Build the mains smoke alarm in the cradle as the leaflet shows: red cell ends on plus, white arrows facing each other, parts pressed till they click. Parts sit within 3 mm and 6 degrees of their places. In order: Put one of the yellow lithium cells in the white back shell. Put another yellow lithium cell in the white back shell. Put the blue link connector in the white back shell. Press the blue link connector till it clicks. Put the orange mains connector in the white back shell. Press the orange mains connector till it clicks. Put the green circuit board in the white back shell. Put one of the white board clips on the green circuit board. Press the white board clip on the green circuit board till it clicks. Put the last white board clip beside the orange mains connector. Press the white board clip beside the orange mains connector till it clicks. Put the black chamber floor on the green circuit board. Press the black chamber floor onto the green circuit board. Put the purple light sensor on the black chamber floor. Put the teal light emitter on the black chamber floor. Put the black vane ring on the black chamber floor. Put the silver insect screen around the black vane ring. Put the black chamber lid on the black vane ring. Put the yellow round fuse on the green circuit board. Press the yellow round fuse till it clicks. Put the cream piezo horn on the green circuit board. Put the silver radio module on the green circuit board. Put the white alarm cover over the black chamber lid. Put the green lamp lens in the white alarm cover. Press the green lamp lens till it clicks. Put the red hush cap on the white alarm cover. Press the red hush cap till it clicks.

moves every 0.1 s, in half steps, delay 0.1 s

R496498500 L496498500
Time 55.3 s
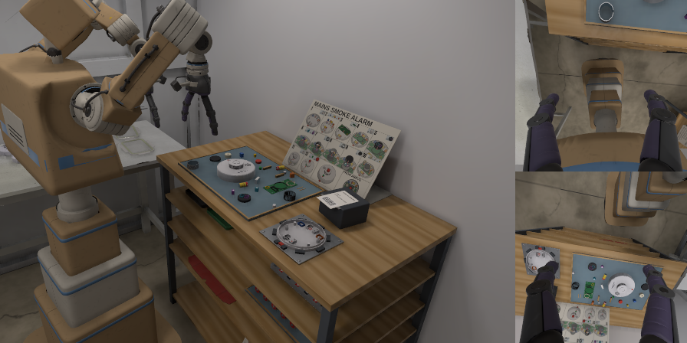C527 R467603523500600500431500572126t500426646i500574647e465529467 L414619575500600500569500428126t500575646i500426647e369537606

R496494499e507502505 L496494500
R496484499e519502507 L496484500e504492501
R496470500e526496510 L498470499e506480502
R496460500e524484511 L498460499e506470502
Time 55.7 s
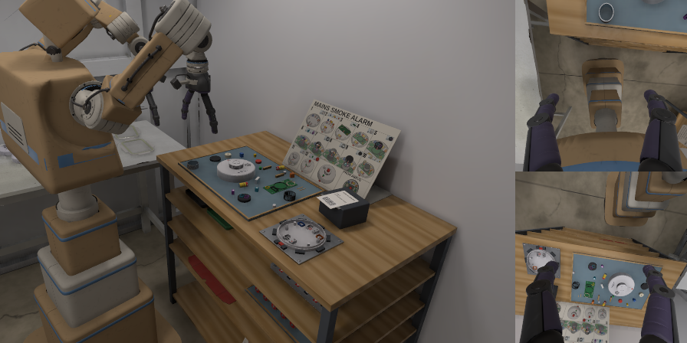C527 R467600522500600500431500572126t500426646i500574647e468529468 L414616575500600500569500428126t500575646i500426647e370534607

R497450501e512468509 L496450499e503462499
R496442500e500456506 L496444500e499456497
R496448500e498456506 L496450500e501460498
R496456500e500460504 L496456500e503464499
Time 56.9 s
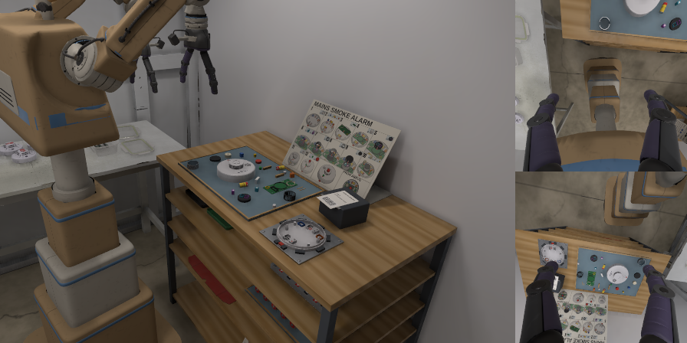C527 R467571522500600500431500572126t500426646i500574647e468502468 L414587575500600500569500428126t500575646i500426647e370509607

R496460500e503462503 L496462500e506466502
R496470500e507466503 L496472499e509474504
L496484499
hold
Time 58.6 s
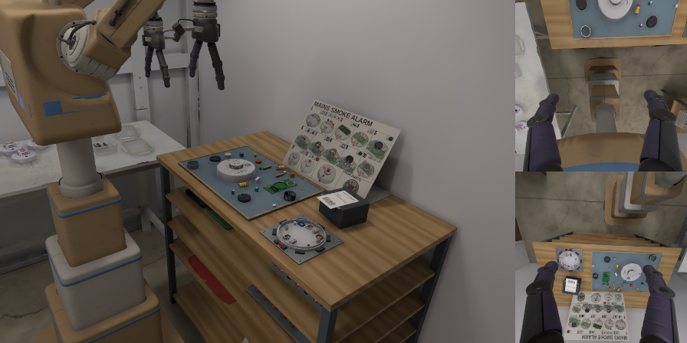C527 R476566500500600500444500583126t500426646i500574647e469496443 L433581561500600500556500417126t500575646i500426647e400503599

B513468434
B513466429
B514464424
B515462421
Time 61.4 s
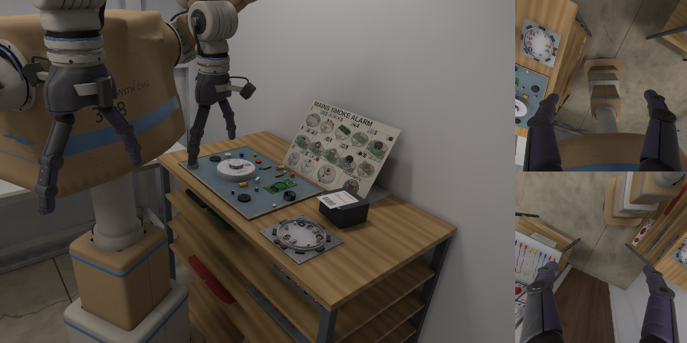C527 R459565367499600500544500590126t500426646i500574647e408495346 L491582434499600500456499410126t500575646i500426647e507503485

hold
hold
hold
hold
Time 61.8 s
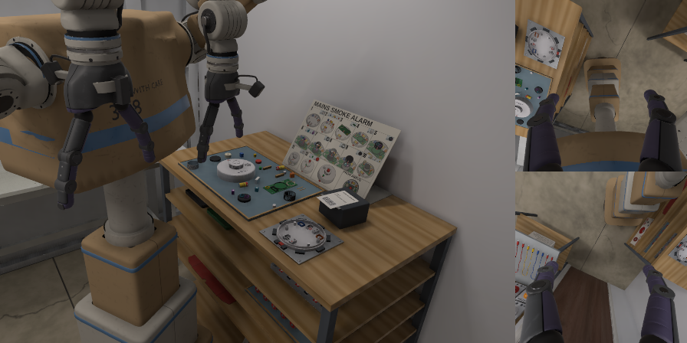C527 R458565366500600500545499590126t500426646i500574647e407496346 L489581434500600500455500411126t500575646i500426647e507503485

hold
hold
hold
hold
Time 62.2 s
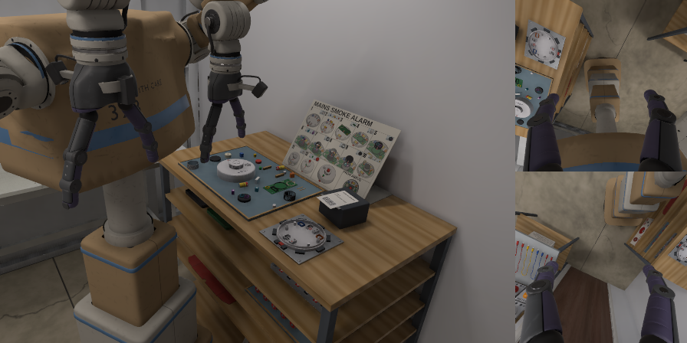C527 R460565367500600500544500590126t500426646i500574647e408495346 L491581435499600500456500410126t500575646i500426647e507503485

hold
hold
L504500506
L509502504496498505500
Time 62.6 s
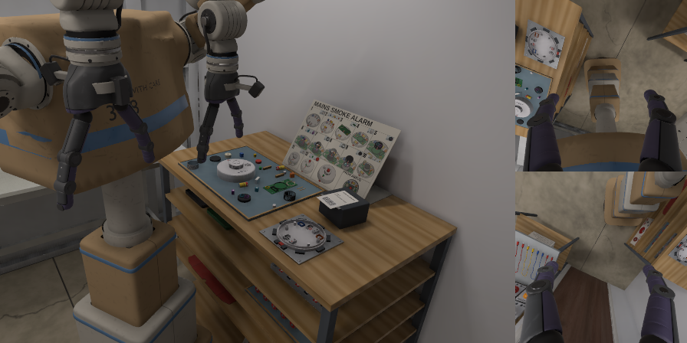C527 R459565367500600500544500590126t500426646i500574647e409495347 L491581434500600500455500410126t500575646i500426647e507503486

L516504502492494510500
L527508502489490513500e549534529
L539516504483484517500e564552541
L554526510482478519500e571566555
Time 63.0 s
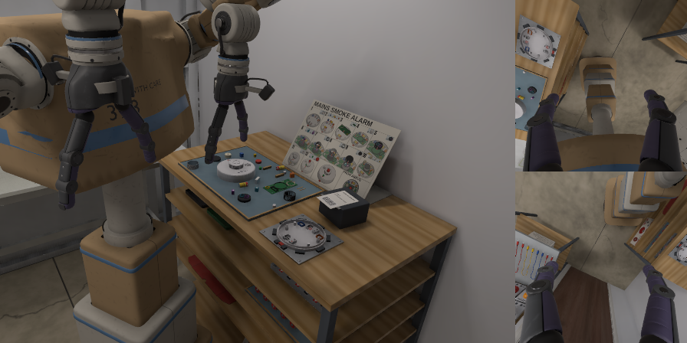C527 R459565367500600500544500590126t500426646i500574647e409495346 L494583434494600495459493409126t500575646i500426647e513507489

L568538519481472521500e574580569
L578550532481468521500e569590584
L587568548482462519500e559602599
L592584569488456515500e546612611
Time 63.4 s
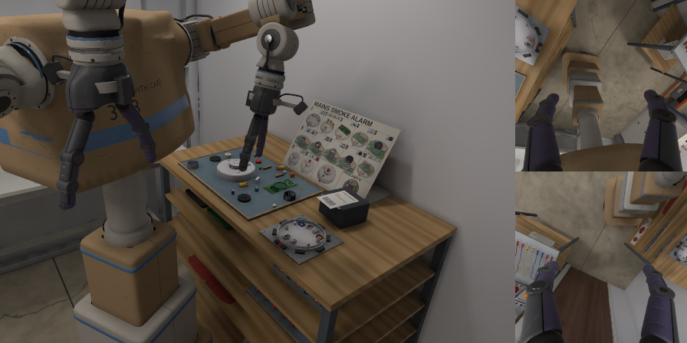C527 R459565367500600500544500590126t500426646i500574647e408496346 L511593438480595477485474405126t500575646i500426647e532529510

L591600594493450512500e526614623
L584610617501448509500e504606625
L574618644507448505500e485590631
L561620666515448501500e464578634
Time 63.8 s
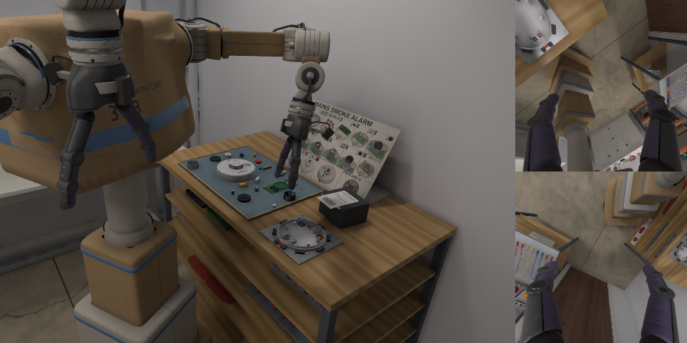C527 R459565367500600500544500590126t500426646i500574647e408496346 L528612455481592467518470406126t500575646i500426647e535547531

L542610678520452497500e454554622
L524594685526458495500e446536610
L508576683530462494500e445518595
L498556668530468494500e447506578
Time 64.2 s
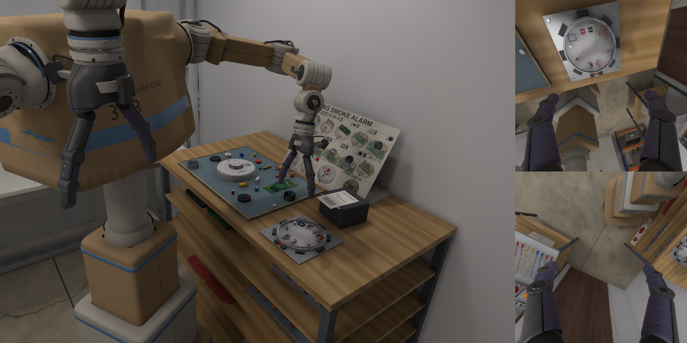C527 R459565367500600500544500590126t500426646i500574647e408495346 L538637494492597475551483415126t500575646i500426647e525560559

L491538648528476494500
L489524626526482495500
L489512592519488496500
L491504557512492496500
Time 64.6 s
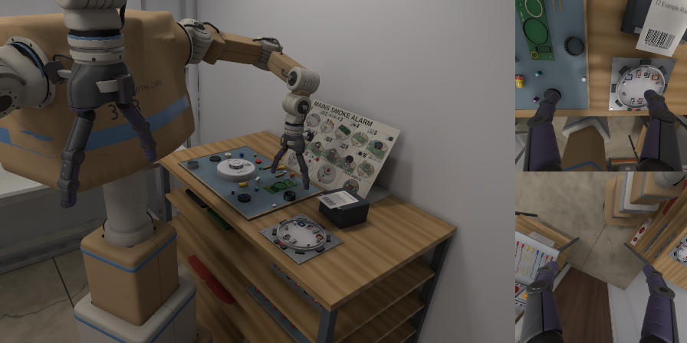C527 R459565367500600500545500590126t500426646i500574647e408495346 L537647530499600496567498426126t500575646i500426647e512558576

L493500523
hold
L496496499502500501500
hold
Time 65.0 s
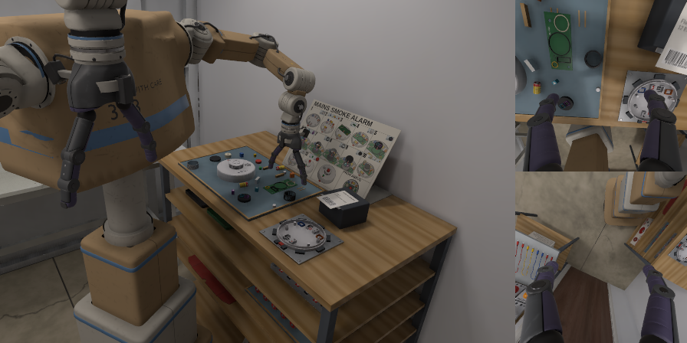C527 R459565367500600500544500590126t500426646i500574647e408495346 L537648535500600500568500427126t500575646i500426647e511558577

Lt500498500i500502500
L486502510500488500500t500488500i500512500
L467508524500472500500t500488500i500512500
L452512537500458500500t500490500i500511500
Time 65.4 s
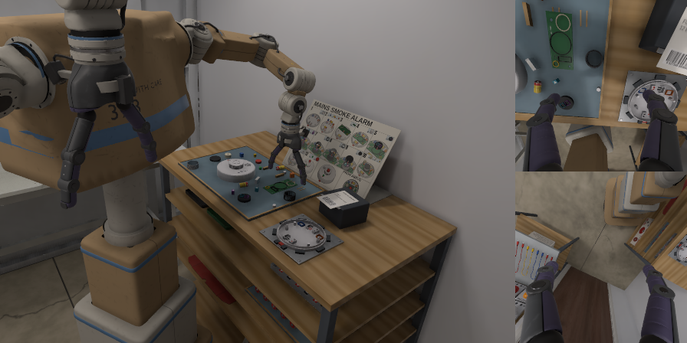C527 R459565367500600500544500590126t500426646i500574647e408495346 L535649537500600500573500432116t500567647i500434647e509557579

L444514545498450499500t500493500i500511500
L441512548500446500500t500495500i500511500
L442510546500446500500t500495500i500511500
L441510548500446500500t500494500i500511500
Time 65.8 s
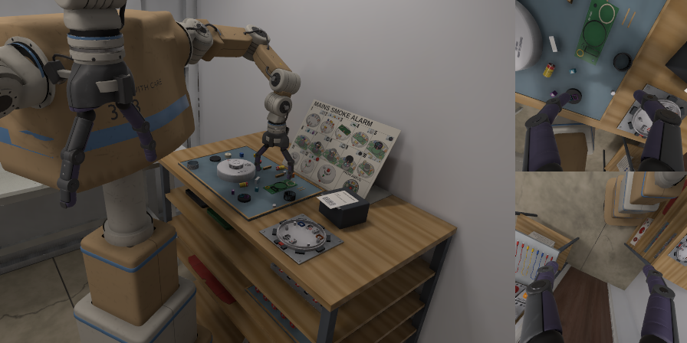C527 R459565367500600500544500590126t500426646i500574647e408495346 L525652545500600500591500458095t500558647i500446647e503553584

L441508548498448499500t500493500i500511500
L440508550498446499500t500492500i500511500
L441508548500446500500t500492500i500510500
L442512546499448502500t500492500i500505500
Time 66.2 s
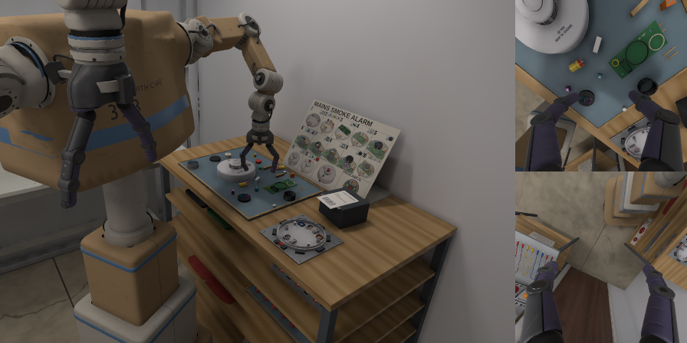C527 R459565367500600500545500590126t500426646i500574647e409495346 L511655557500600500600500504071t500548646i500461647e493543590

L446518541499450502500t500492500i500503500
L458530531500460500500t500492500
L479540516501476498500t500496499i500510498
L492544505500488500500i500501500
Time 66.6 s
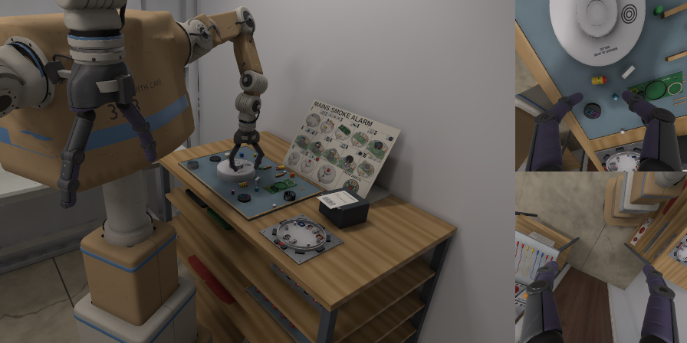C527 R459565367500600500545500590126t500426646i500574647e409495347 L501661565499600500593500536056t500538646i500465647e492542591

L496540500t500498500
L496526499
Li500498500
hold
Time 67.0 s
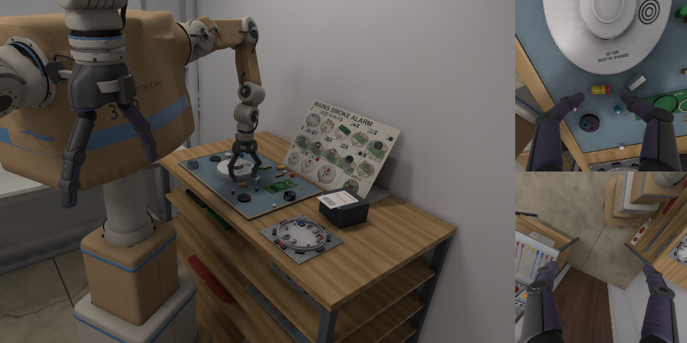C527 R459565367500600500544500590126t500426646i500574647e409495347 L501668566499600500592501539053t500536646i500466647e495547590

hold
hold
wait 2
L498494499
hold
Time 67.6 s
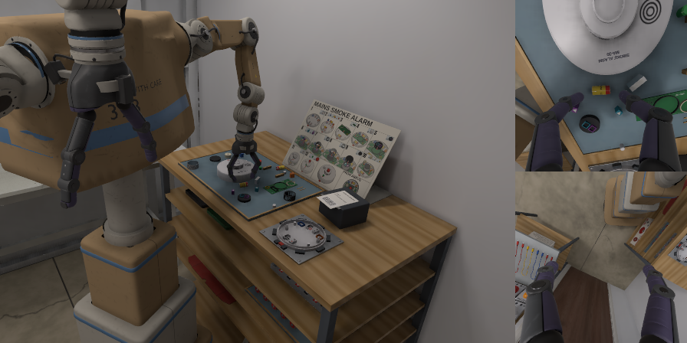C527 R459565367500600500544500590126t500426646i500574647e409495347 L501668566499600500592501538053t500535646i500465647e495547590

hold
L497510497499500497500t500497500i500503500
L498524493t500495500i500505500
L500526496t500495500i500505500
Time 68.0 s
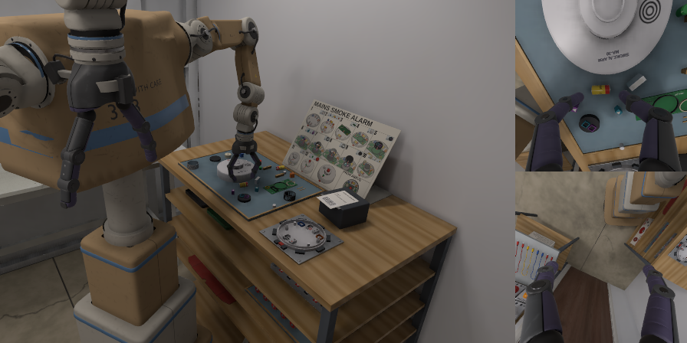C527 R459565367500600500544500590126t500426646i500574647e409495347 L501669565500600500592500539052t500535646i500466647e495548590

L498522499t500495500i500505500
Lt500495500i500505500
L496502499t500495500i500506500
Lt500495500i500506500
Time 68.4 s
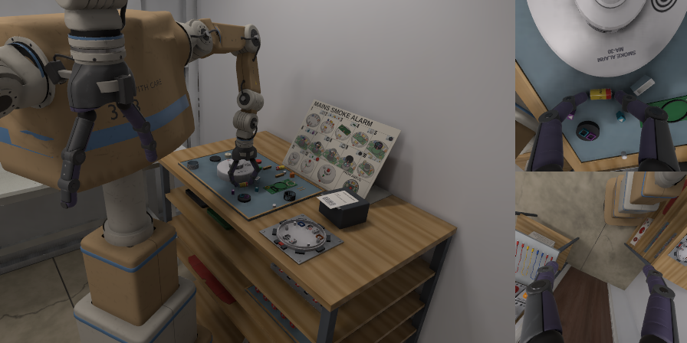C527 R459565367500600500544500590126t500426646i500574647e409495346 L501674565500600500592500538038t500527646i500473647e497552588

Lt500495500i500506500
Lt500494500i500506500
Lt500496499i500505498
L498492499t500492497i500513495
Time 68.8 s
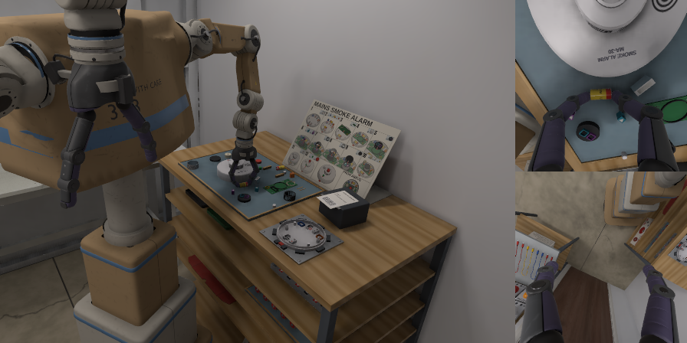C527 R459565367500600500544500590126t500426646i500574647e409495346 L501674565500600500592500538030t500523647i500477647e497552588

L498466499t500487495i500521492
L499440497500498500500t500485494i500521492
L508438486500486500500i500522492
L522450470500472500500
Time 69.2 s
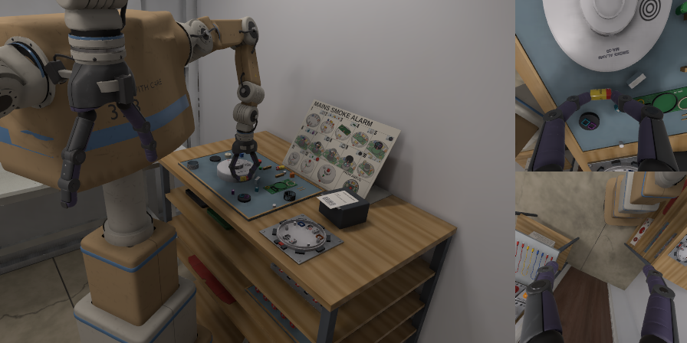C527 R459565367500600500544500590126t500426646i500574647e409495347 L502664564500600500591500542028t500522646i500478646e494545590

L545468442500454500500
L565486420500440500500
L576496407500430500500
L576500407502428501500
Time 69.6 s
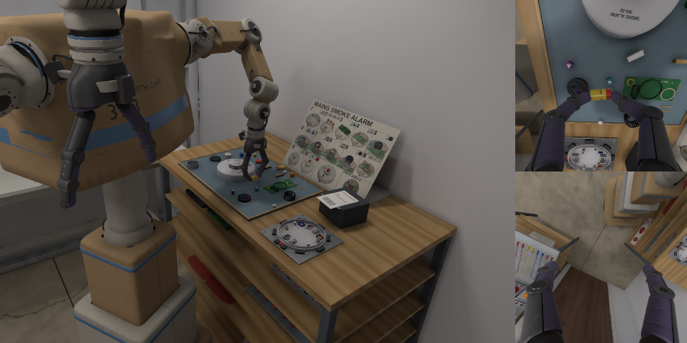C527 R459565367500600500545500590126t500426646i500574647e409495347 L513661551501600499571500571028t500522646i500478646e497549588

L575502404502428501500
L574502406500430500500
L575502404500428500500e566550416
L575502404502428501500
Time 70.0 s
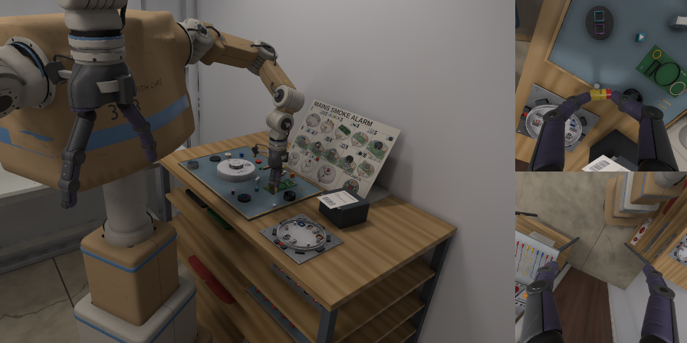C527 R459565367500600500544500590126t500426646i500574647e408495347 L532662528500600500519500598028t500522646i500478646e514566572

L575502404503428499500
L571506407501430498500e549528399
L572510405501428498500e546516389
L569516415501434498500
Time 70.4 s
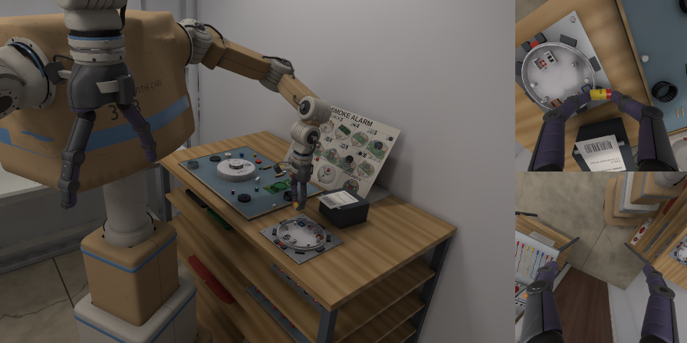C527 R459565367500600500544500590126t500426646i500574647e408495347 L549664508499600500465499594028t500522646i500478646e525572549

L549524439501450498500
L526530465499466497500
L509522488499484497500
hold
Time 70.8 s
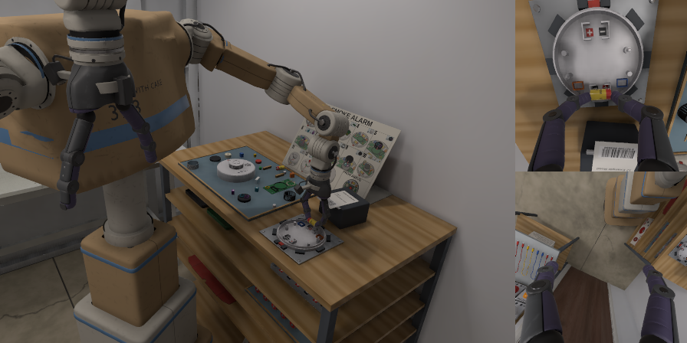C527 R459565367500600500544500590126t500426646i500574647e408495346 L556669498499600500442499581028t500522646i500478646e528575537

hold
hold
hold
hold
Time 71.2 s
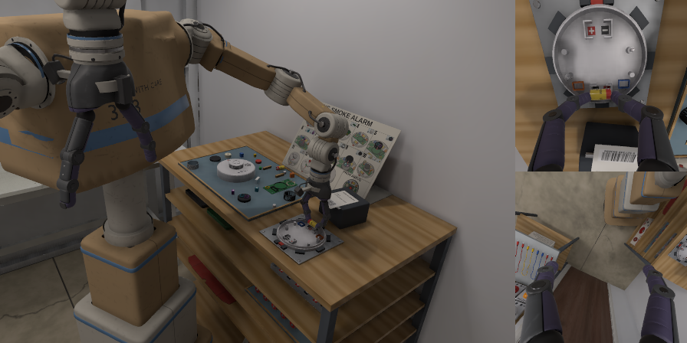C527 R459565367500600500544500590126t500426646i500574647e408495346 L556670498500600500441500581028t500522646i500478646e527576536

hold
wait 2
L497498501
L499500504501502498500
L499504504
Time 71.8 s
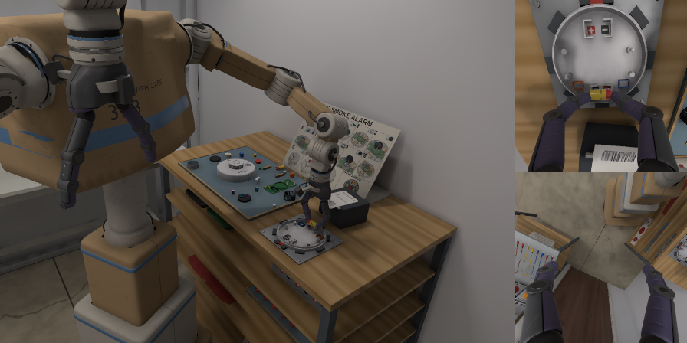C527 R459565367500600500544500590126t500426646i500574647e408495346 L556670499500600500441500581028t500522646i500478646e527576536

L497506501
L498508499
L498508499
L497508501
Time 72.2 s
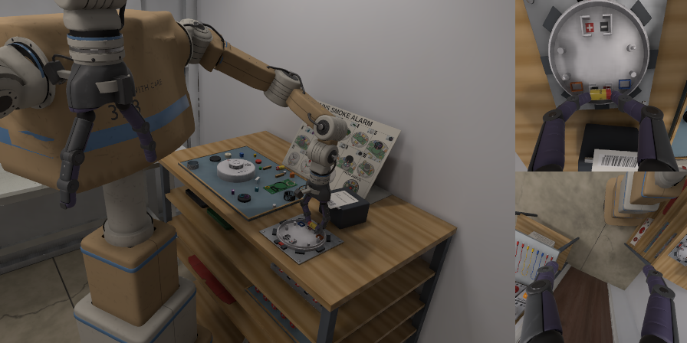C527 R459565367500600500544500590126t500426646i500574647e408495346 L557672499500600500442500581028t500522646i500478646e527577536

L496508500
L496508500
L497508501
L497496501
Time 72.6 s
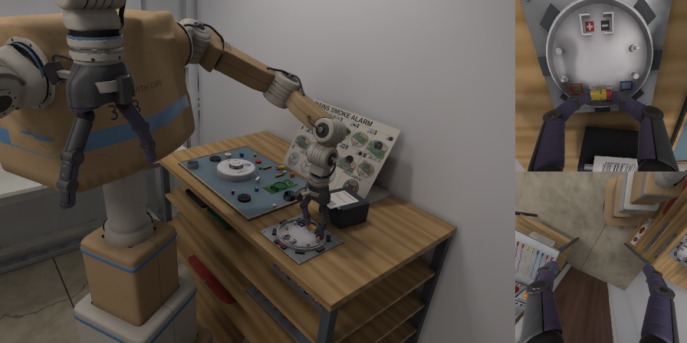C527 R459565367500600500544500590126t500426646i500574647e408495346 L557674499501600500442500581028t500523646i500479646e527578535

Lt500485495i500520493
hold
hold
hold
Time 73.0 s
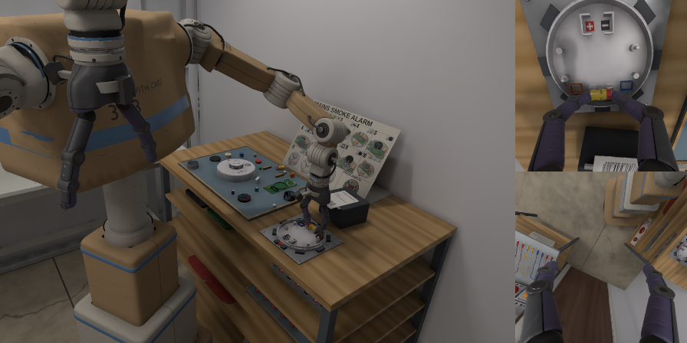C527 R459565367500600500544500590126t500426646i500574647e408495346 L557674499500600500442500581028t500523646i500479646e527578535

hold
Lt500488496i500516495
L500496500t500496499i500505499
Lt500501500i500499500
L497494501t500503500i500497500
L496474505500502500500t500504500i500497500
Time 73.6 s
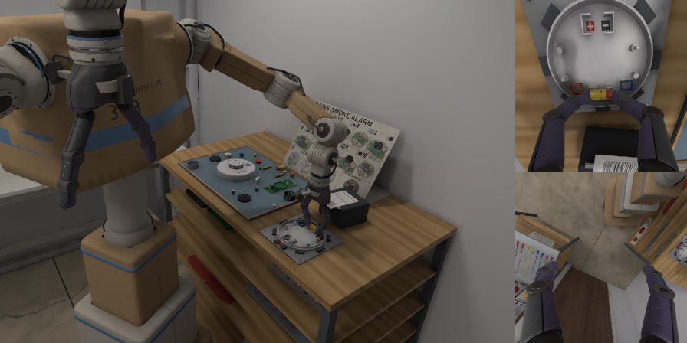C527 R459565367500600500544500590126t500426646i500574647e408495346 L557673499500600500442500581031t500524646i500477646e527578535

L495456513500506500500
L489456541500522500500i500498500
L484464575500538500500
L481478602499550502500
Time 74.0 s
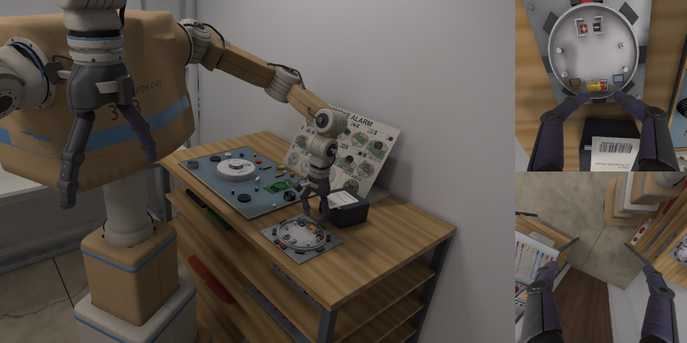C527 R459565367500600500544500590126t500426646i500574647e408495346 L555666505501600500452500588037t500527646i500474646e526573546

L478488616499556502500i500499500
L475492621500560500500
L477496617500558500500
L477496622499560502500
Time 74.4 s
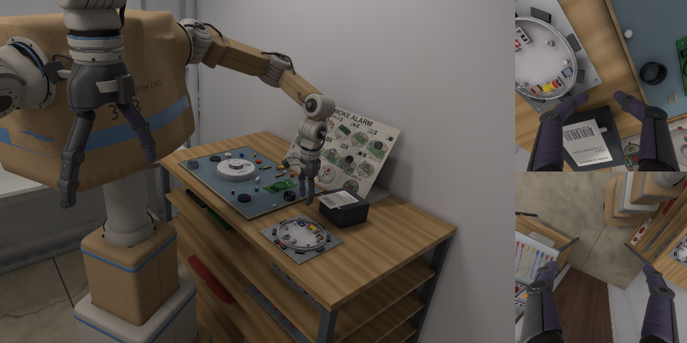C527 R459565367500600500544500590126t500426646i500574647e408495346 L551664530501600500492500600038t500528646i500473646e518566566

L476494619499558502500
L475494623500560500500
L477496617500558500500
L479494618500558500500
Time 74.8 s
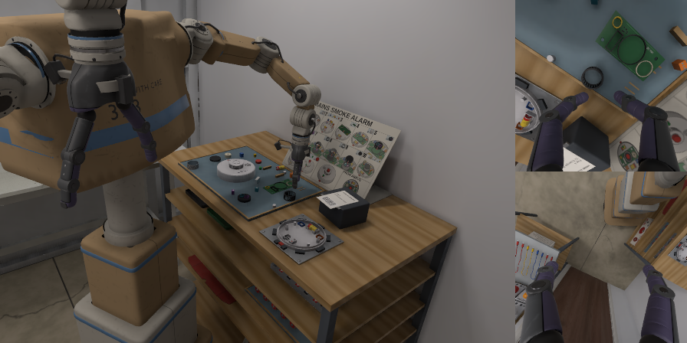C527 R459565367500600500544500590126t500426646i500574647e408495346 L547663553500600499530501595038t500528646i500473646e511560577

L478494620500560500500
L476496619500560500500
L474498619501560498500
L476500619501560498500
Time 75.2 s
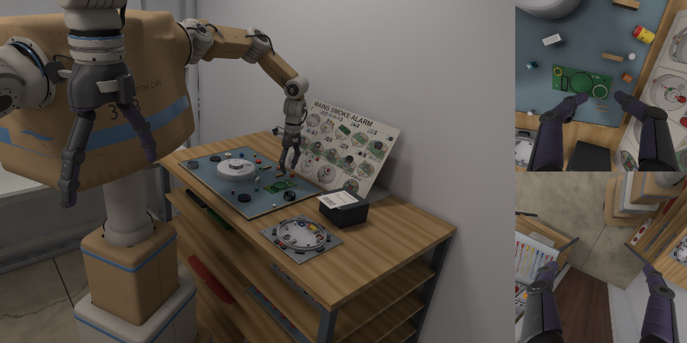C527 R459565367500600500544500590126t500426646i500574647e408495346 L542663582499600499572501570038t500528646i500473646e502554585

L479506612501556498500
L484518575501540498500
L489526545503528499500
L495518518502514501500
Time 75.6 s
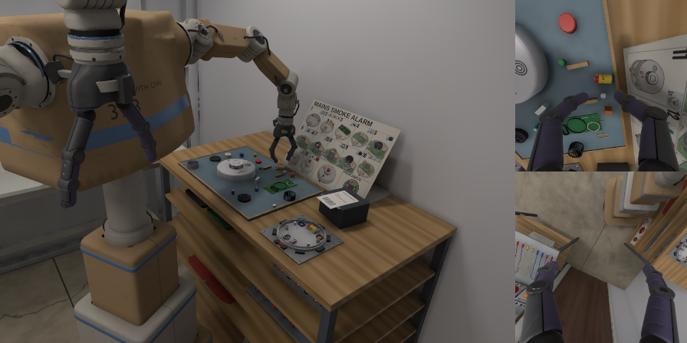C527 R459565367500600500545500590126t500426646i500574647e408495346 L538666602500600499592501540038t500528646i500473646e502557584

L497504503
hold
hold
hold
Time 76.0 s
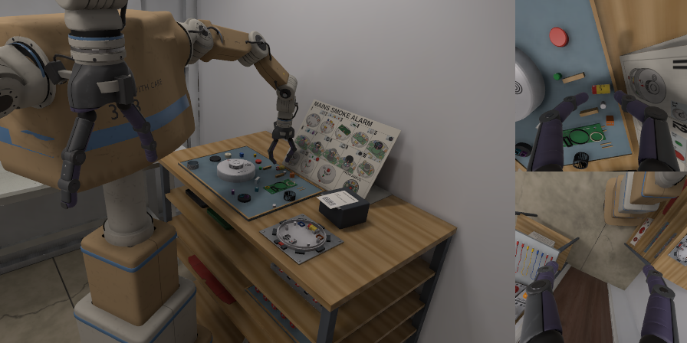C527 R459565367500600500544500590126t500426646i500574647e408495346 L538668604499600500593501537038t500528646i500473646e503558584

hold
L497496497
hold
L497496497
